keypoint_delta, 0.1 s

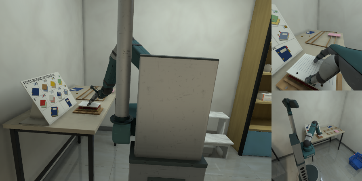R -327 412 1170, -65 76 2, -2 -5 100, 66, tips 16 6 125, 21 69 124, 4 104 125. Base. Camera 477, 1 25 97, 100 -6 0

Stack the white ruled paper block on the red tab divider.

R500503500499500516500501485t500508500i500500500m500490501 B500500500
